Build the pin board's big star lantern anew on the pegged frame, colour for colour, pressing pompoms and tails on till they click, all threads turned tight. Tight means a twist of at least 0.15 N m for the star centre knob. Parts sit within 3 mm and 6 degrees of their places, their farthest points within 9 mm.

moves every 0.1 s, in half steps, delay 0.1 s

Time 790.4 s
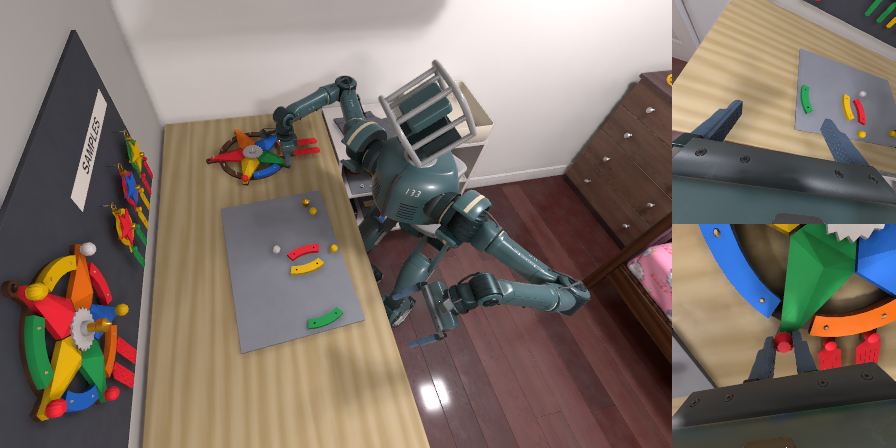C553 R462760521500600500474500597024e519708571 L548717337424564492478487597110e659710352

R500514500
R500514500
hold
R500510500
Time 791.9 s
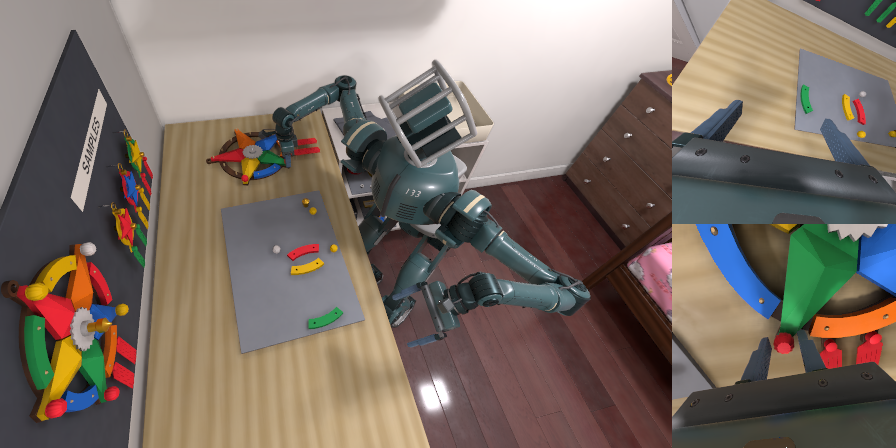C553 R462761522500600500474500597037e519707571 L548717337424564492478487597110e659710352

R500486500
R500476498e498504500
R501456488e488508499
R501442472
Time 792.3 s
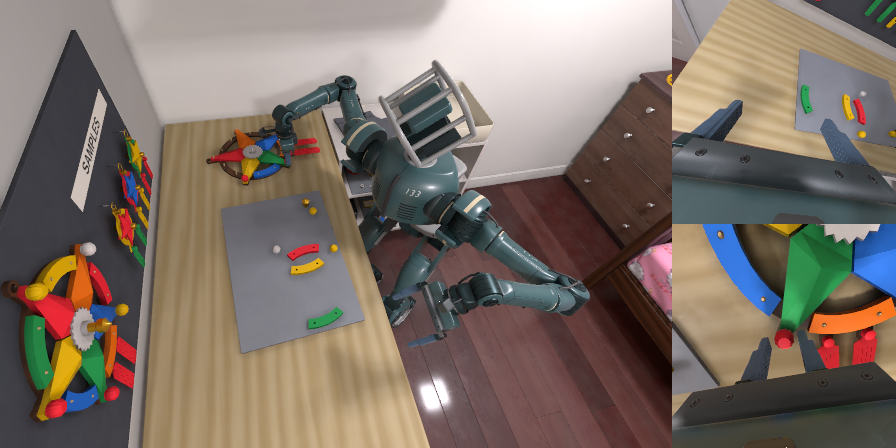C553 R462757521500600500474500597037e519707571 L548717337424564492478487597110e659710352

R502452438500496500500
R506478408500494500500
R508494390500492500500
R508498388500494500500
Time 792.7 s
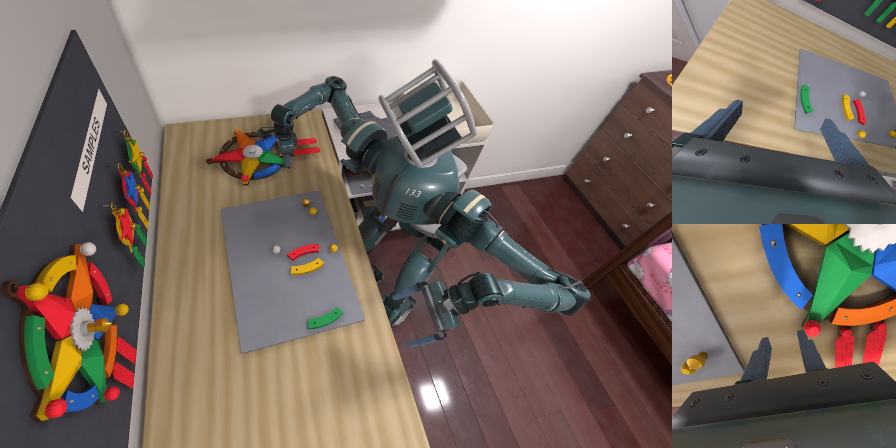C553 R463749507500600500472500596037e508707569 L548717337424564492478487597110e659710352

R510500386500494498500
R512500387498492498500
R518502389498492500500
R526502392500494500500
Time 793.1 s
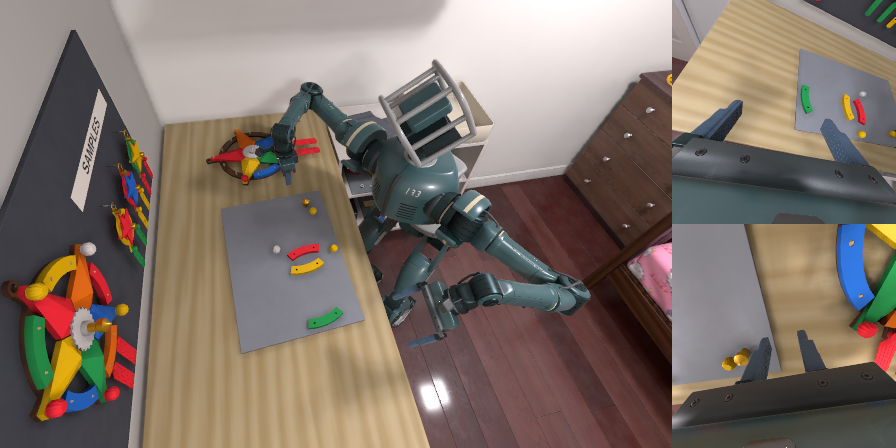C553 R465749484500600500467500594037e485707558 L548717337424564492478487597110e659710352

R536500393500494500500
R542500395500492500500
R549500400498492500500e426506389
R557500403498492500500e436498382
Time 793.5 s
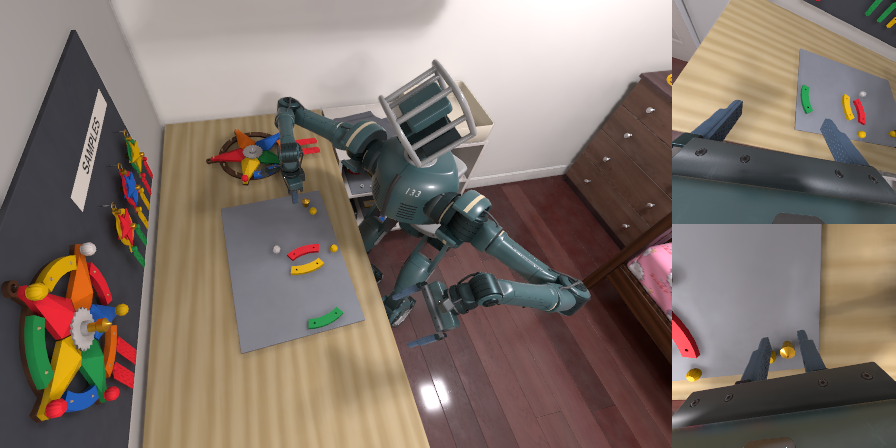C553 R473749462500600501462499592037e465711538 L548717337424564492478487597110e659710352

R565500405500492500500
R568500410500492500500
R572500414500494500500
R576500417498494500500
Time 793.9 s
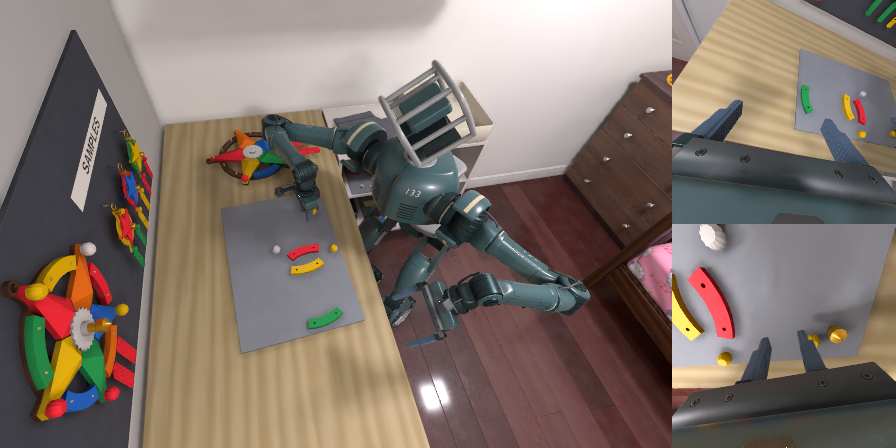C553 R487749443500600501457499590037e454711512 L548717337424564492478487597110e659710352

R576500417498494500500
R574502418500492500500
R569506426e514492387
R558510439498494498500
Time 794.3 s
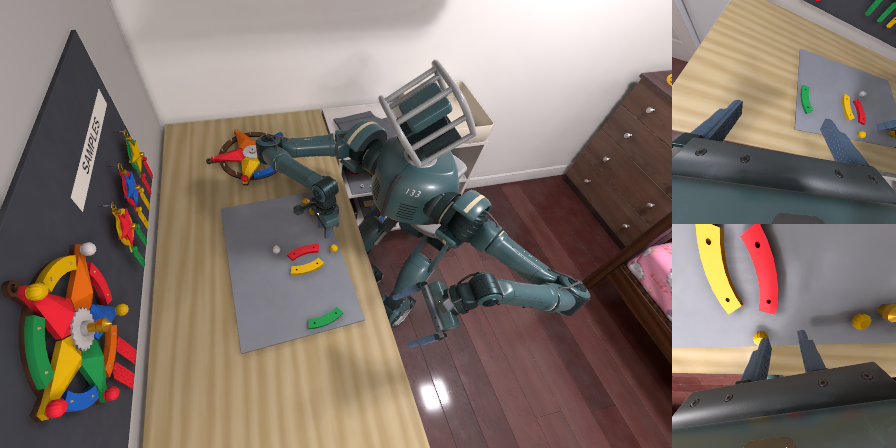C553 R502749426499600501453499588037e452710484 L548717337424564492478487597110e659710352

R536516461
R516522481
R505516494500500500500
hold
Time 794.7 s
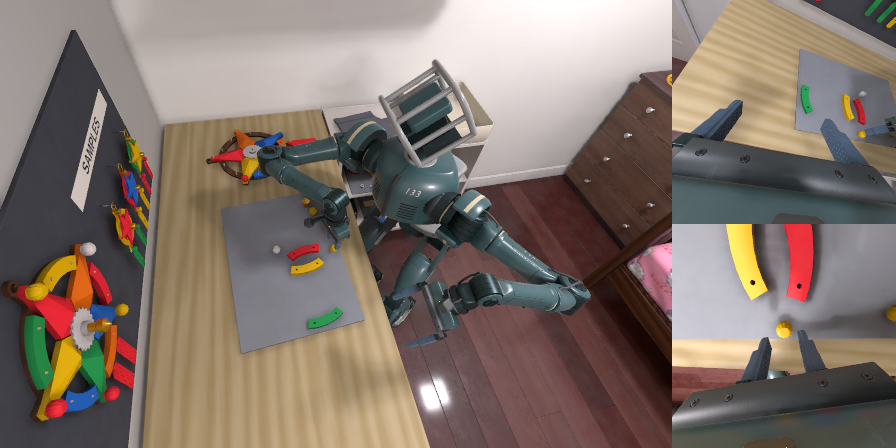C553 R509753419500600500451500587037e455711471 L548717337424564492478487597110e659710352

hold
hold
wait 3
R500510502
R500522502
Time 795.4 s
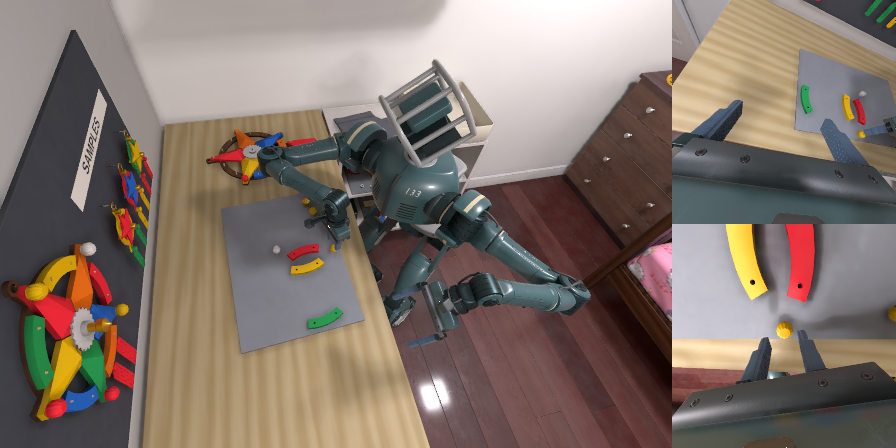C553 R509753419500600500451500587037e455711471 L548717337424564492478487597110e659710352

R500536502
R500540502
R502536502
R500528500
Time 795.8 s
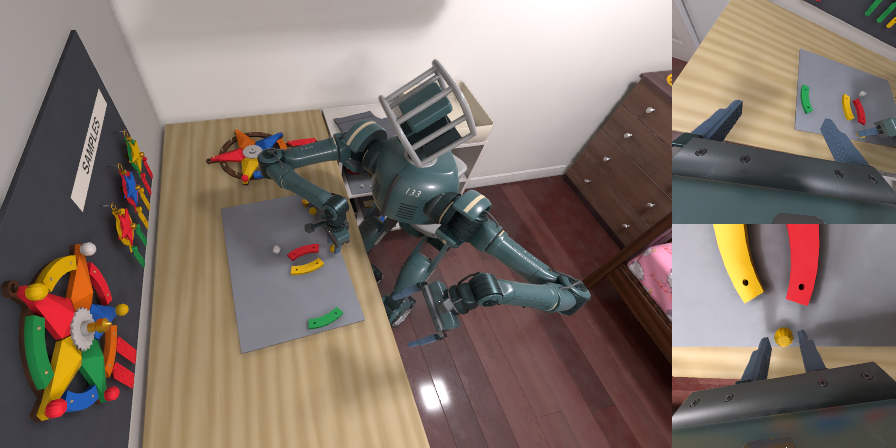C553 R509760420500600500451500587037e455715472 L548717337424564492478487597110e659710352

R500516500
R500508500
hold
hold
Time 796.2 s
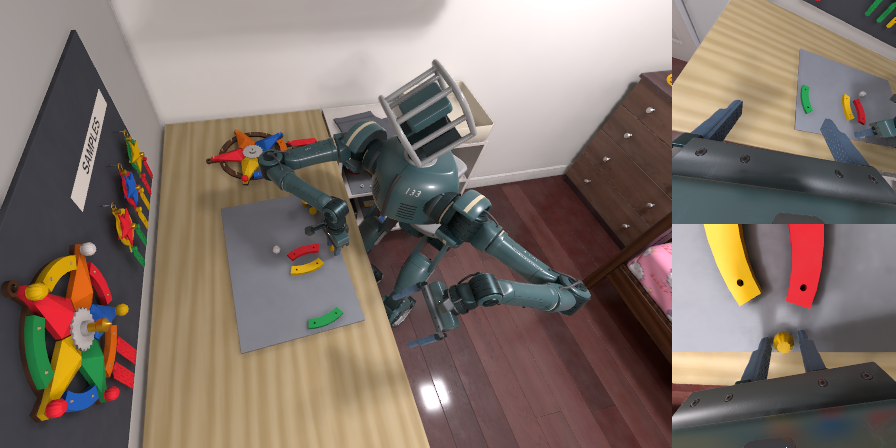C553 R509763420500600500451500587037e455717472 L548717337424564492478487597110e659710352

hold
R500498500500500500463
hold
hold
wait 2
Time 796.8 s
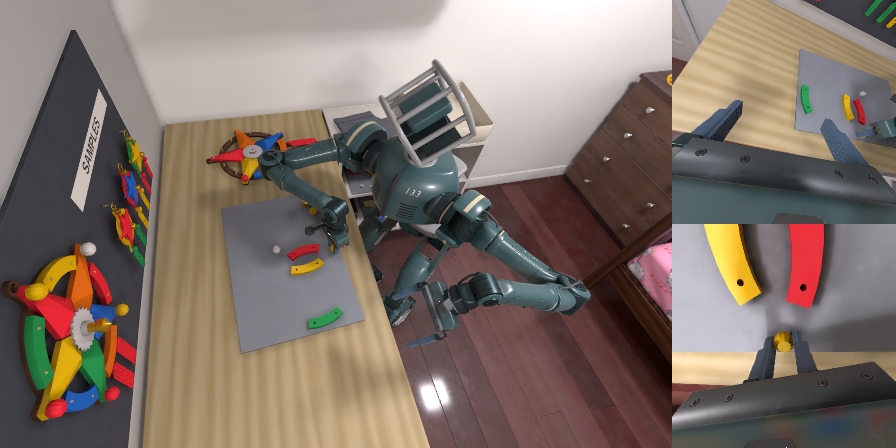C553 R509763420500600500451500587025e455717472 L548717337424564492478487597110e659710352

hold
R500494500
R500482500
R498460500
R496436502
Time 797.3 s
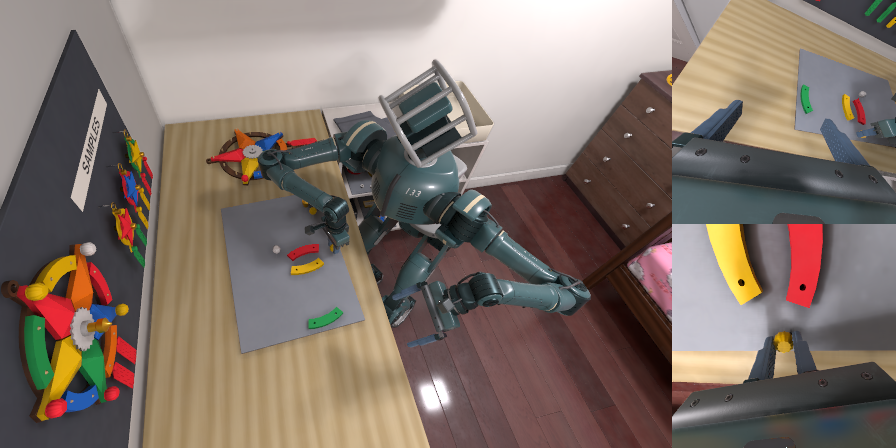C553 R509762420500600500451500587024e455716472 L548717337424564492478487597110e659710352

R478432516
R452448542500498500500
R430470564
R419488573
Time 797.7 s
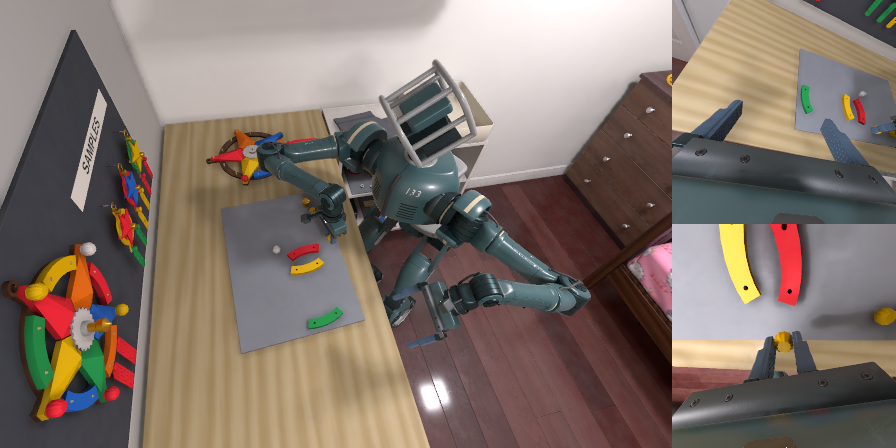C553 R504750423500600500451500587024e454710478 L548717337424564492478487597110e659710352

R415498575
R413502576
R413502576500498500500
R413500576
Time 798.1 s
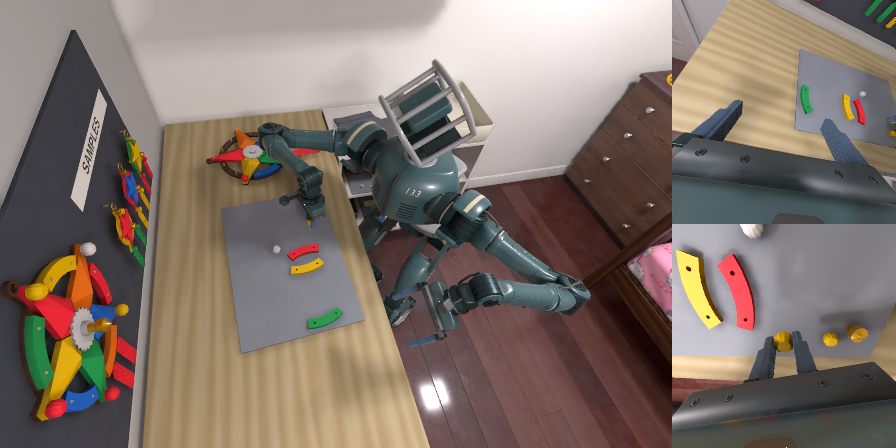C553 R487748439500600500450500587024e452711504 L548717337424564492478487597110e659710352

R413500576
R413500576
R413500576
R413500576500498500500
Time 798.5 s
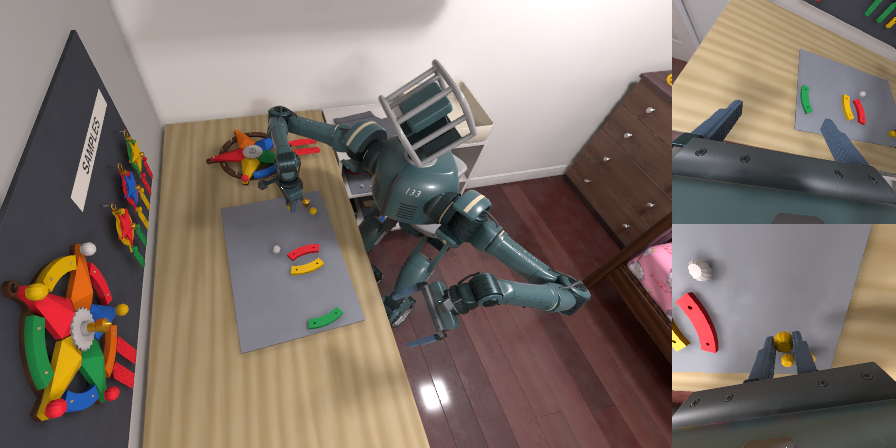C553 R469748454500600500450500586024e459711527 L548717337424564492478487597110e659710352

R415500577
R415502577500498502500
R413502576
R413500576
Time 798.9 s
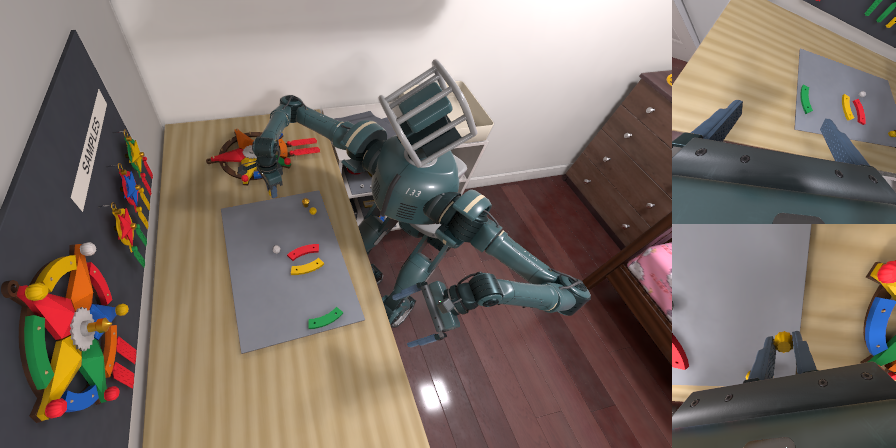C553 R451748470501600500449501586024e468710542 L548717337424564492478487597110e659710352

R413500576502498502500
R415500577
R415500577
R415500577
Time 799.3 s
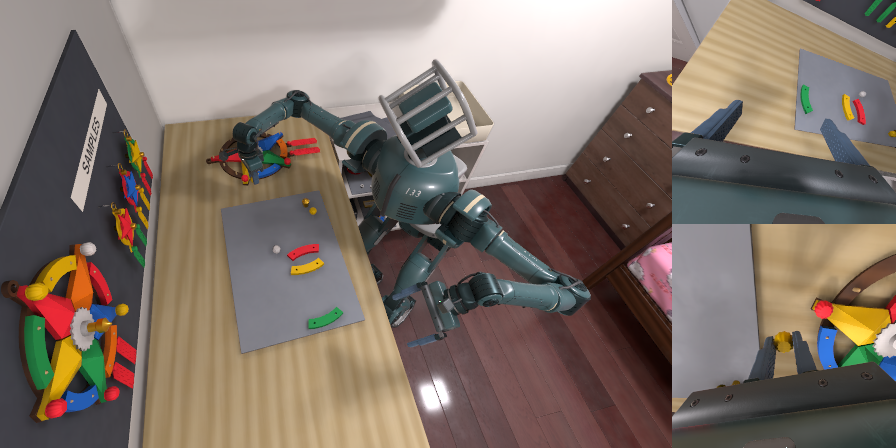C553 R433748486500600500448500585024e473709548 L548717337424564492478487597110e659710352

R413500574500498502500
R413502574
R413502574
R415500575502498500500
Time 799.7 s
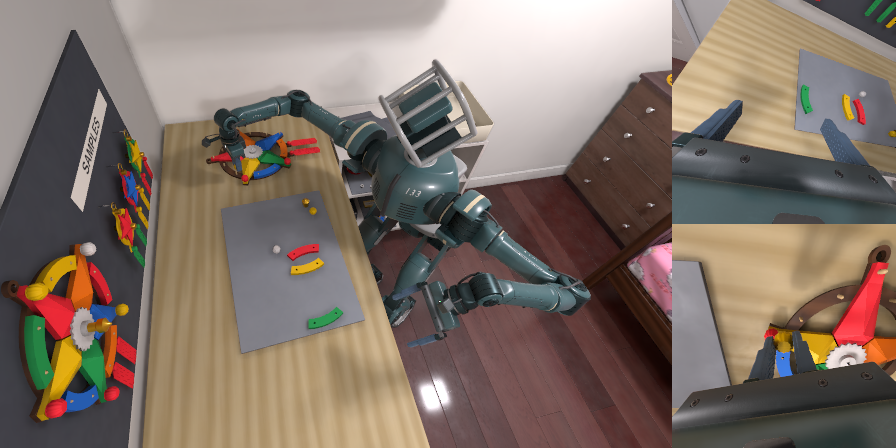C553 R415748502500600499447501585024e473709547 L548717337424564492478487597110e659710352

R413500574
R413500574502498502500e462498452 Le500502500
R419506569
R430516558
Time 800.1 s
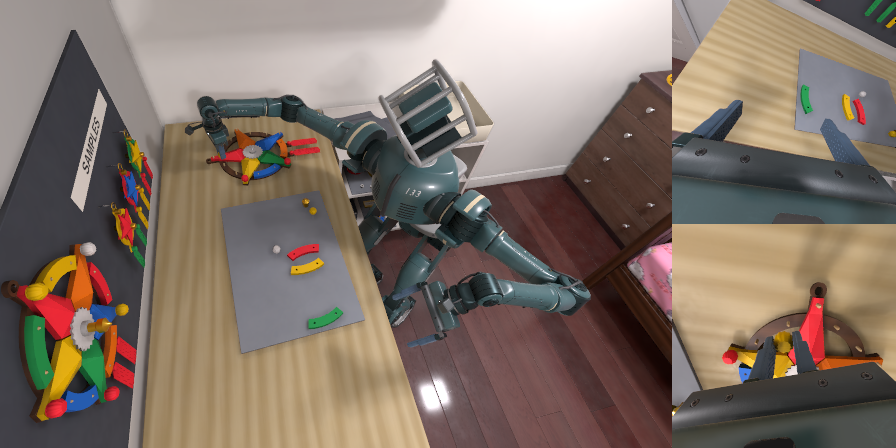C553 R397749517501600499447501585024e466710540 L548717337424564492478487597110e659710352

R452528540
R474530518
R492524503
R498512498
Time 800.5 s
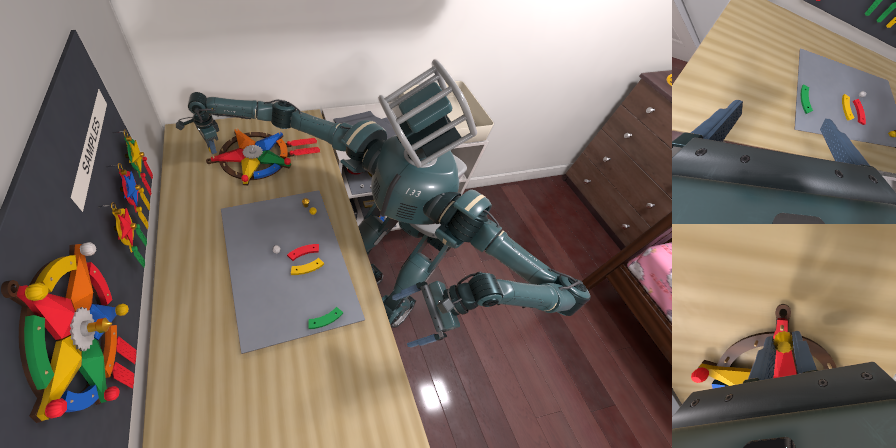C553 R387753526500600499446501584024e461710531 L548717337424564492478487597110e659710352

hold
hold
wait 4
R500502498
R498508498
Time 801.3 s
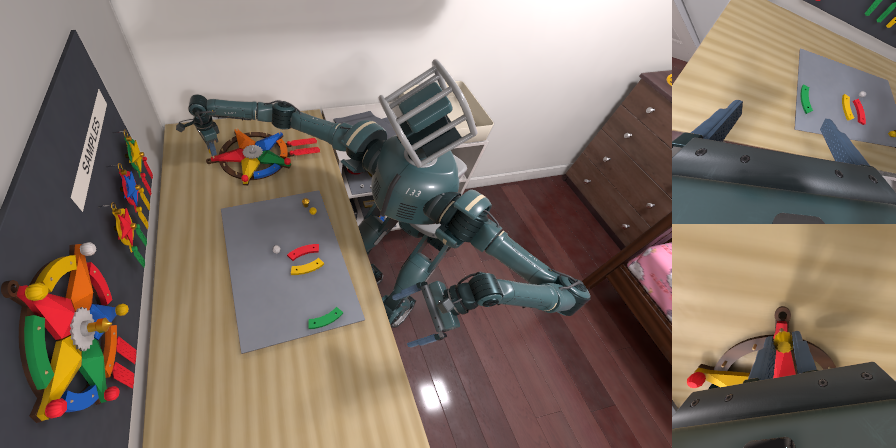C553 R386755526500600500446500584024e461711531 L548717337424564492478487597110e659710352

R498510496
R501512494
R501510494
R500510498
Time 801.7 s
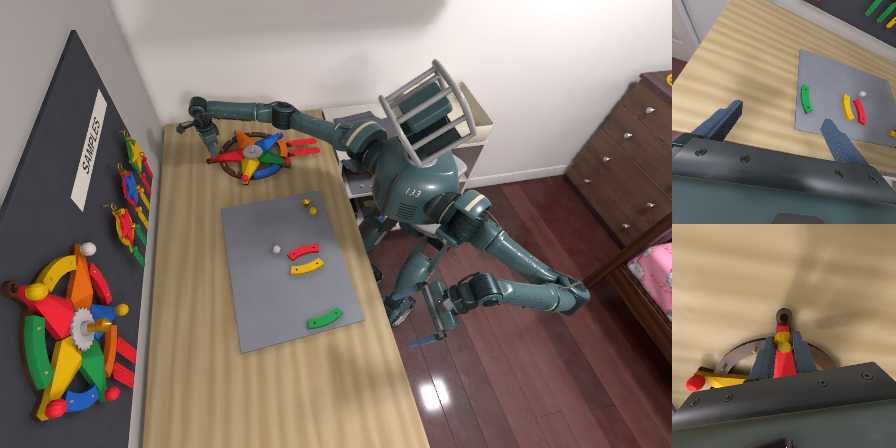C553 R386757525500600500446500584024e461711531 L548717337424564492478487597110e659710352

R498508500
R500508500
R500510500
R500510500
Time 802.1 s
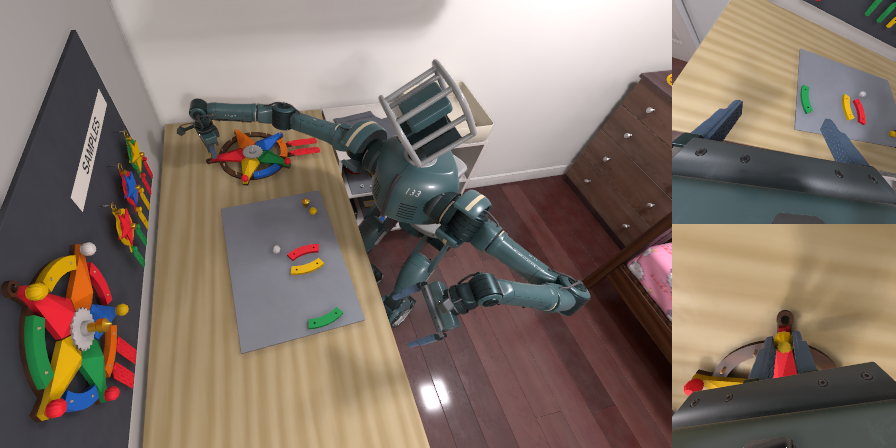C553 R386758525500600500446500584024e461712531 L548717337424564492478487597110e659710352

R500510500
R500510500
R500510500
R500512500
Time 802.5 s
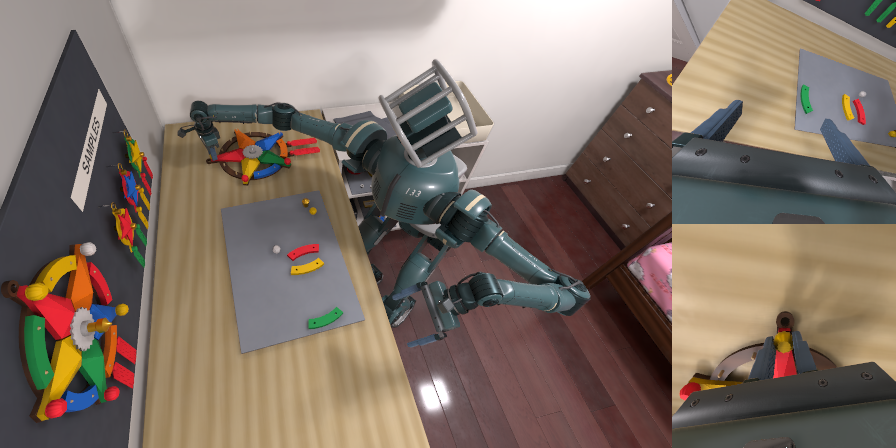C553 R386760525500600500446500584024e461712531 L548717337424564492478487597110e659710352

R500514500
R500516500
hold
R500512500
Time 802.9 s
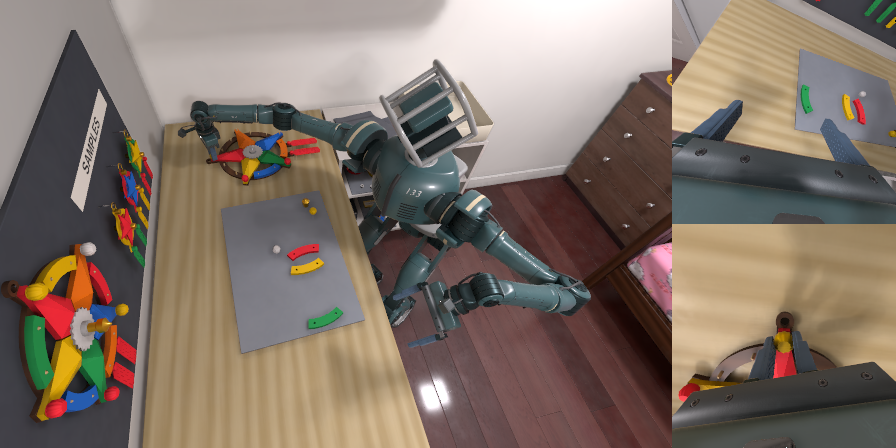C553 R386761525499600499446500584024e461712531 L549717337424564492478487597110e659710352

R500508500
R500506500
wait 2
R500504500500500500514
R500502500
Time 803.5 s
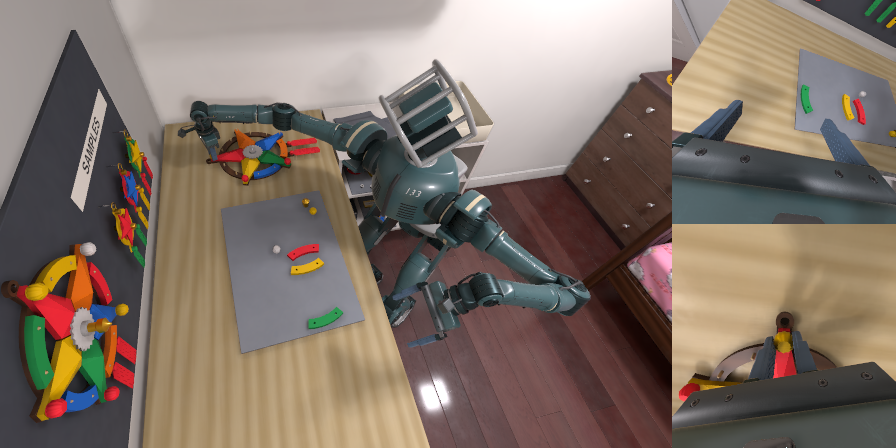C553 R386761525500600500446500584024e461712531 L548717337424564492478487597110e659710352

R500500500
R500494500
R500486500
R500478498
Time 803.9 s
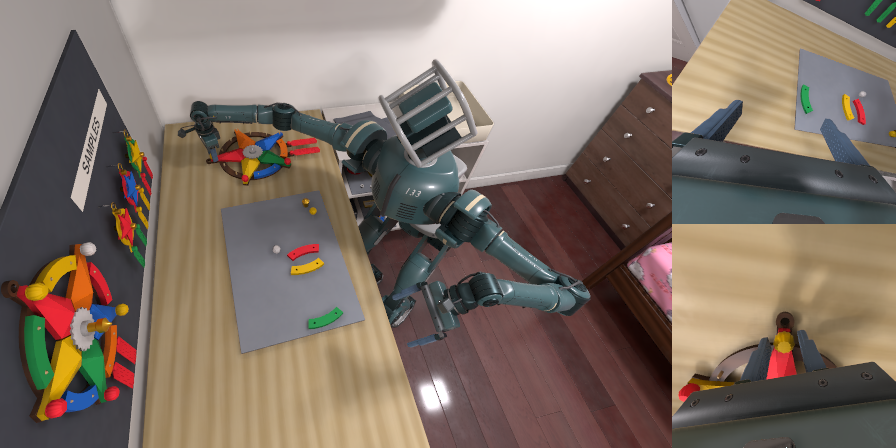C553 R386760525500600500446500584038e461712531 L548717337424564492478487597110e659710352

R507458489500498500500
R514442475500496500500
R533454449500492500500
R551478422500488500500
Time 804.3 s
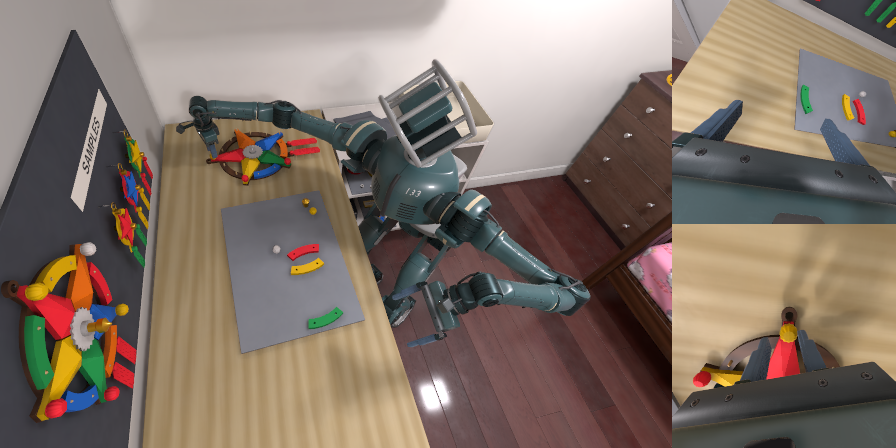C553 R388752523500600500445500584038e462710532 L548717337424564492478487597110e659710352

R563496407500486498500
R565500405498486498500
R565502403498486498500
R565500403498486498500
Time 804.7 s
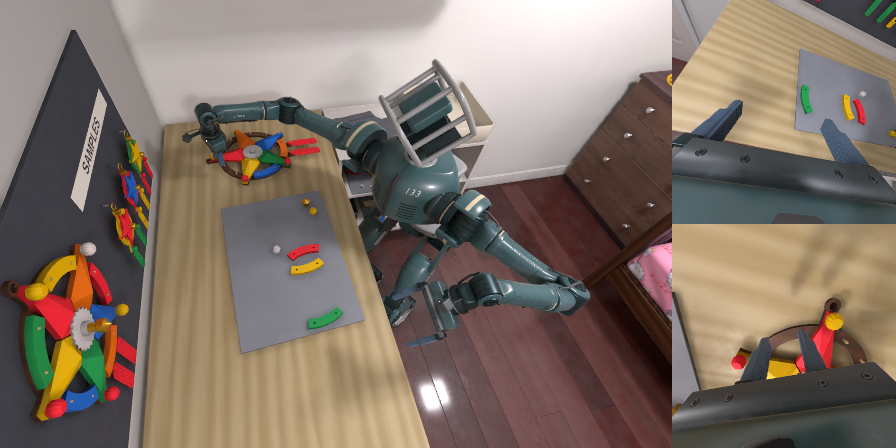C553 R399749506499600500438499578038e466711539 L548717337424564492478487597110e659710352

R565500403498486498500
R563502403498486498500
R563502403500484498500
R565502403500484498500e482498474 Le500502500
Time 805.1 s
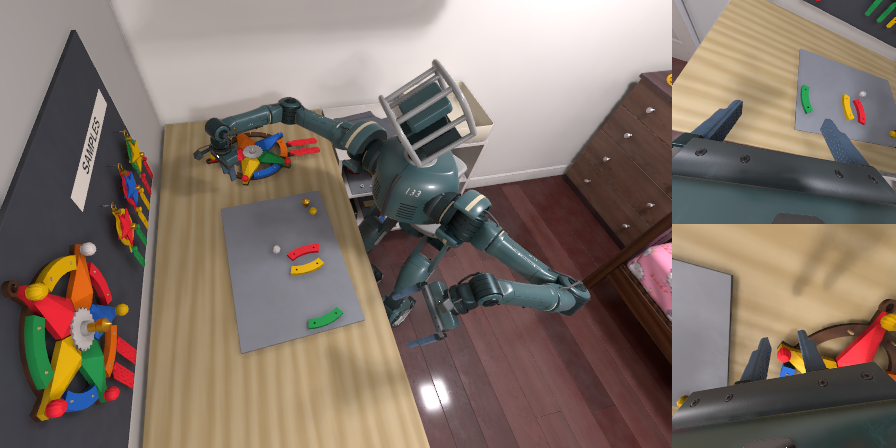C553 R413749486500600500430500572038e465711538 L548717337424564492478487597110e659710352

R565500403498486500500
R563500405498486500500
R563500405500486498500
R565500405500486498500
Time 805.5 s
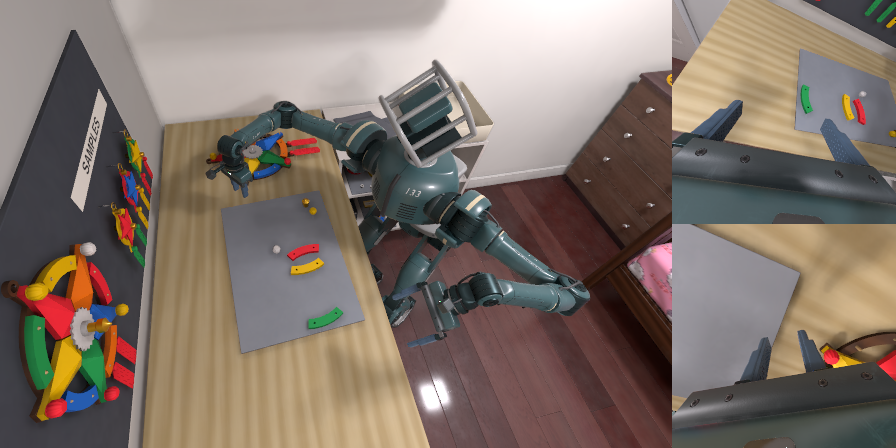C553 R426749467499600500423500564038e461712532 L548717337424564492478487597110e659710352

R565500403498486500500
R565502405498486500500
R563502405500486500500
R563500405500486498500e479500422
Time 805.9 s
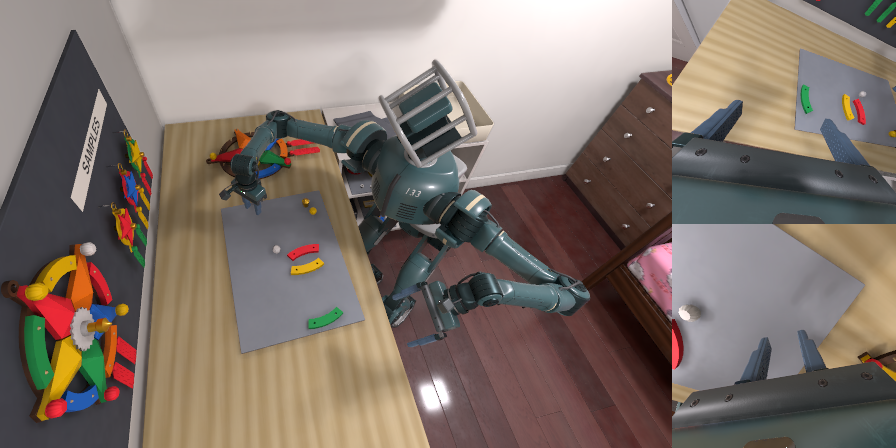C553 R440749447500600500417500555038e456713519 L548717337424564492478487597110e659710352

R563500405500486498500
R562500409500486500500
R558506417500486500500
R549510430498488500500
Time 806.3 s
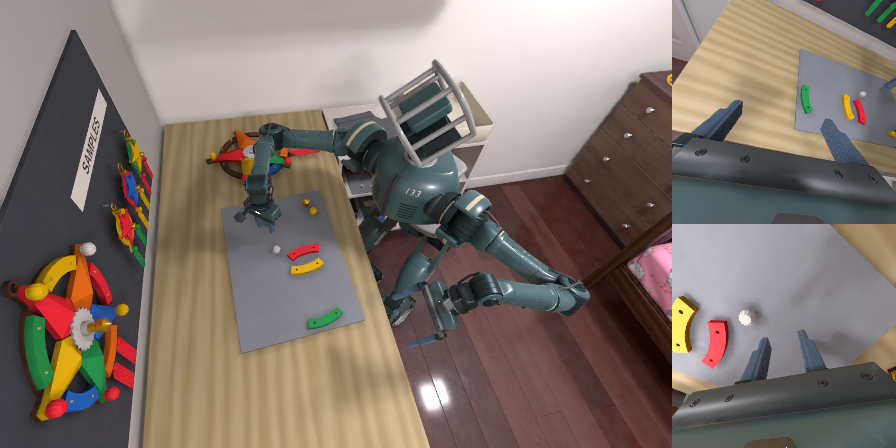C553 R453749428500600501412500547038e452713501 L548717337424564492478487597110e659710352

R530518455
R514522479500498500500
R503516494
hold
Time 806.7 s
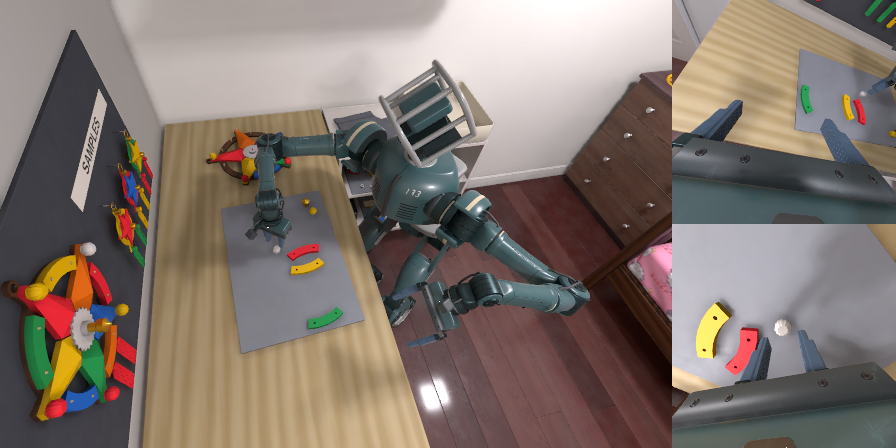C553 R460753418500600500409500542038e452715491 L548717337424564492478487597110e659710352

R500500500
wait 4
R500510500
R500520498
R500534500500498500500
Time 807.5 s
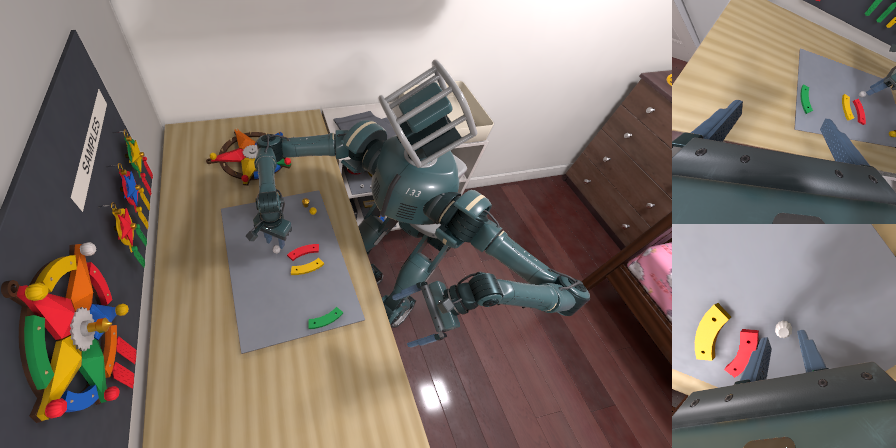C553 R460754418500600500409500542038e452716491 L548717337424564492478487597110e659710352

R500540500
R500536500
R500526500
R500514500
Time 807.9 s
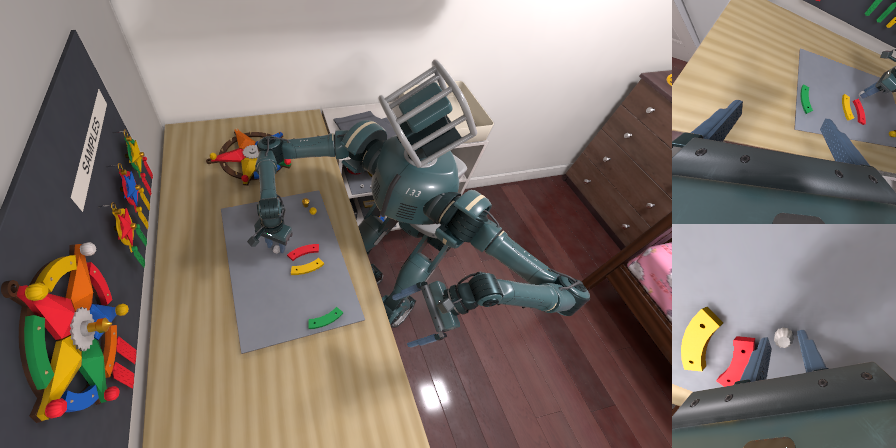C553 R460761417500600500409500541038e452719491 L548717337424564492478487597110e659710352

R500506500
hold
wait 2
R500500500500500500462
hold
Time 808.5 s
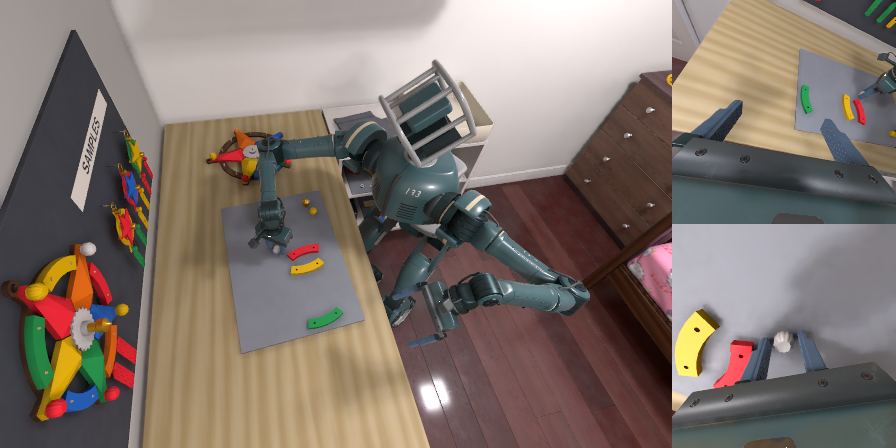C553 R460763417500600500409500541038e452720492 L548717337424564492478487597110e659710352

hold
hold
hold
hold
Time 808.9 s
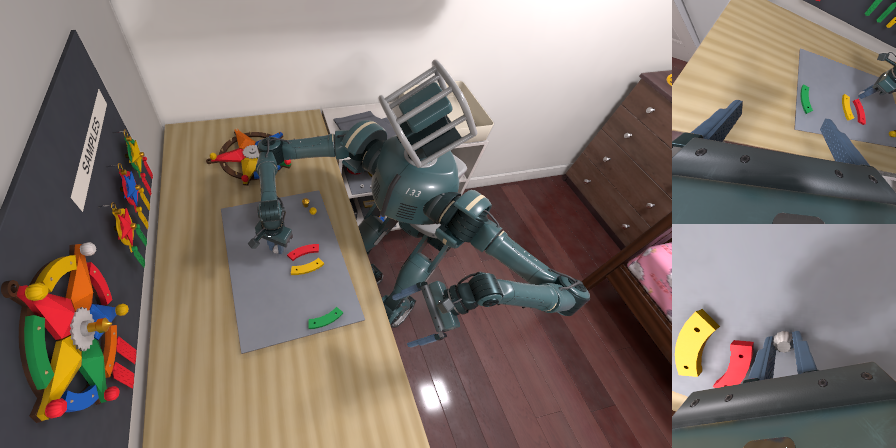C553 R460763417500600500409500541024e452720492 L548717337424564492478487597110e659710352

R500494500
R500482500
R500460502
R498436504
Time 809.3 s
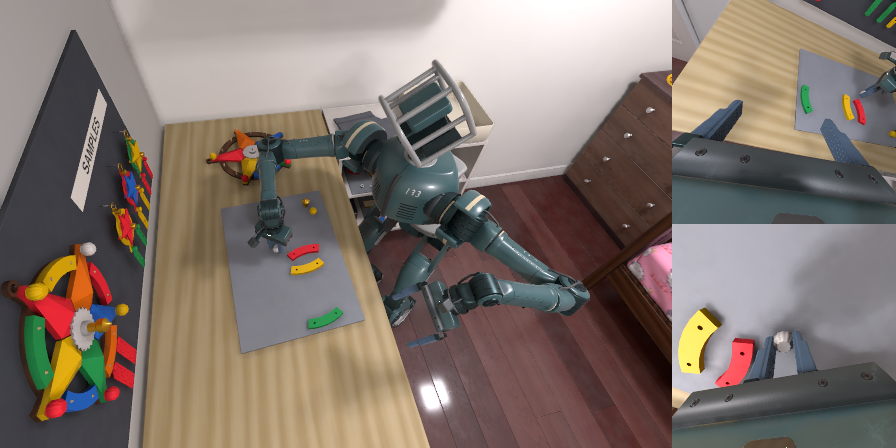C553 R460761417500600500409500541024e452719491 L548717337424564492478487597110e659710352

R490432525500498500500
R476448560500492500500
R468472589500488500500
R463488603500486498500
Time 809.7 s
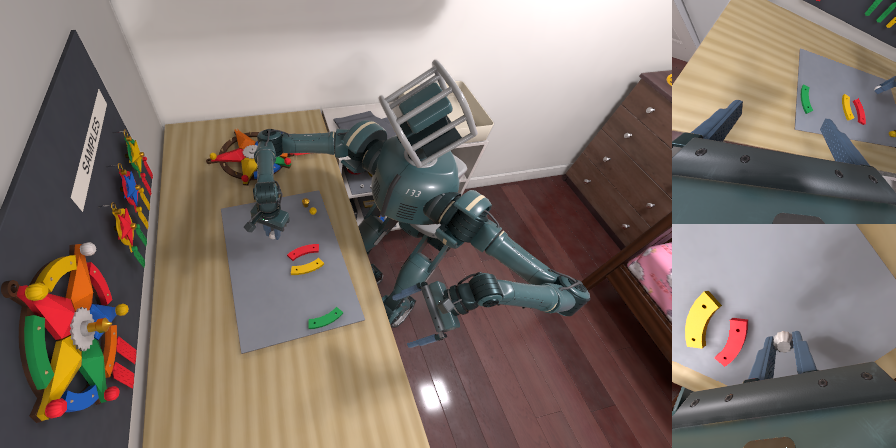C553 R457749426500600500407500538024e452714496 L548717337424564492478487597110e659710352

R460498607500486498500
R460500607500486500500
R460500607500486500500
R460500607500486500500
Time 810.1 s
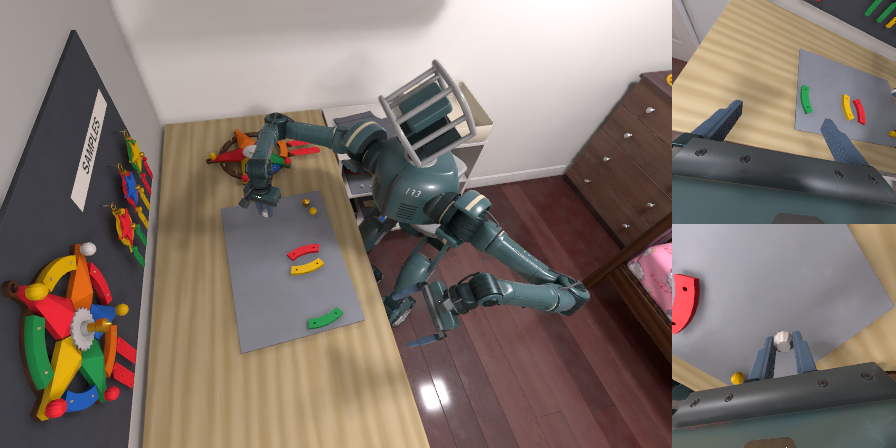C553 R449748448500600499404500528024e455713518 L548717337424564492478487597110e659710352

R460500609500488500500
R460500609500486500500
R460500607500486500500
R460500607502486500500
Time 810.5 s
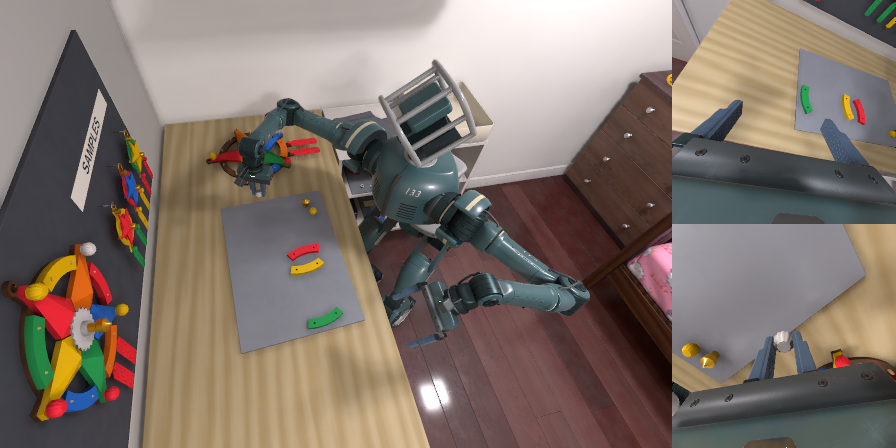C553 R440748470500600499402500518024e465711537 L548717337424564492478487597110e659710352

R460500609502486500500
R460500609500486500500
R458500609500486500500
R460500607500486502500
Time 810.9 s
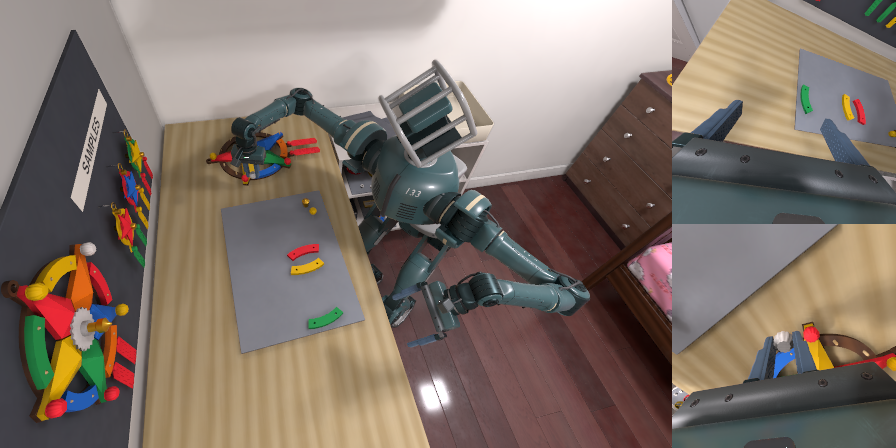C553 R432748492501600499400501509024e475709550 L548717337424564492478487597110e659710352

R460500607502486502500e535496531
R460500609502486500500
R460500609500486500500
R462500609500486500500
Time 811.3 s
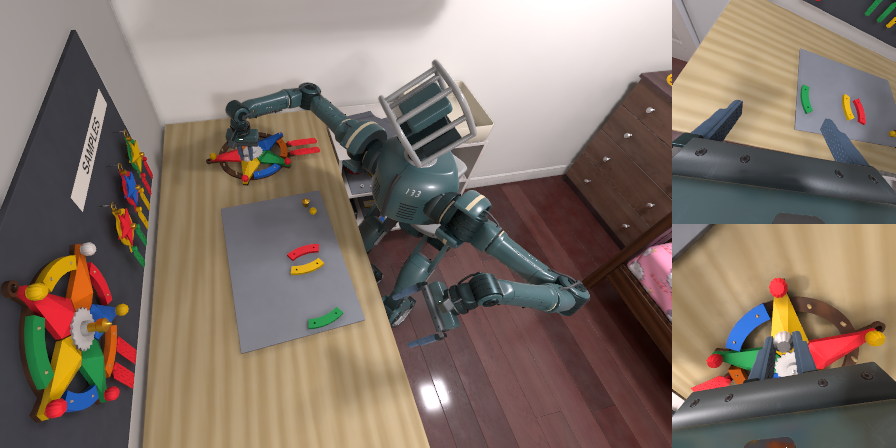C553 R423748514501600500400501499024e483707557 L548717337424564492478487597110e659710352

R460498607502486502500
R460500607502486502500
R460500607502486500500
R460500609502484500500
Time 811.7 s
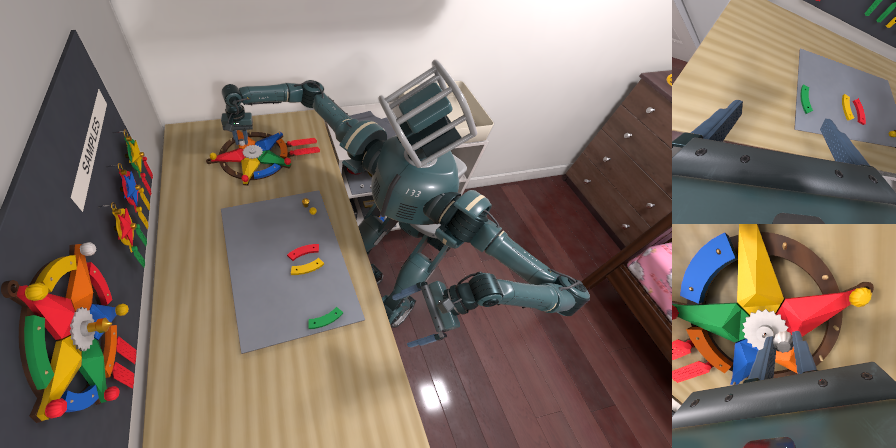C553 R415748537500600499401500489024e486706559 L548717337424564492478487597110e659710352

R460498607502484500500
R460498607502486502500
R465508597502488502500
R469522581502488500500
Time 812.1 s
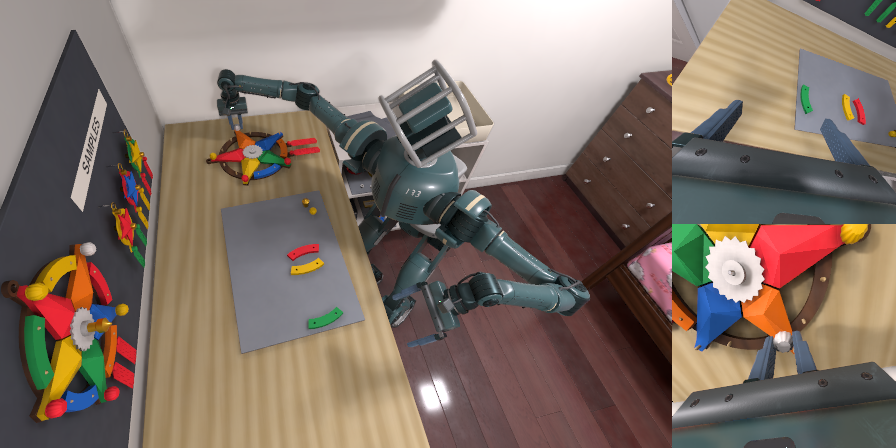C553 R407748559500600499402500479024e482706556 L548717337424564492478487597110e659710352

R479532556
R488534527502496500500
R495524508
R498512498
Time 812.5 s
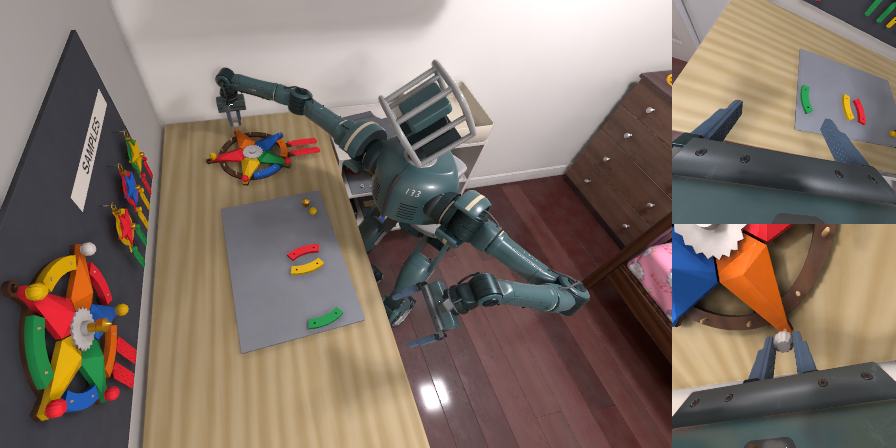C553 R403755569500600500403500475024e475708550 L548717337424564492478487597110e659710352

hold
R500500500
hold
hold
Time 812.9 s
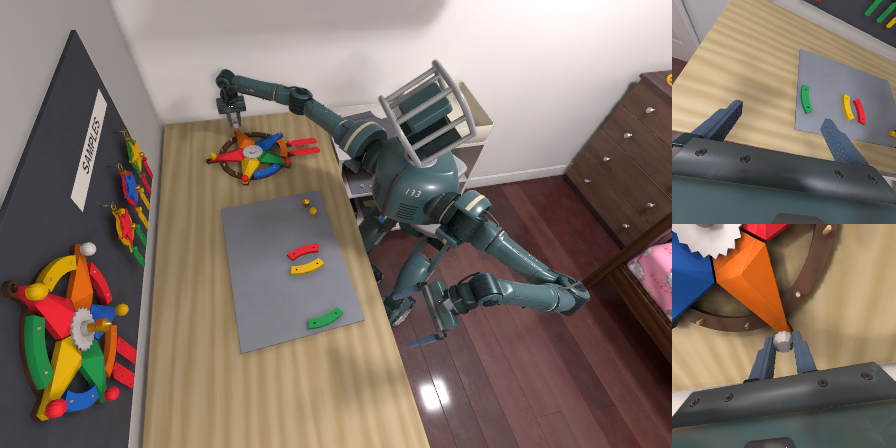C553 R403755569500600500403500475024e476708550 L548717337424564492478487597110e659710352

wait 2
R500502500
R500506500
R500508502
R498508502
R498508502
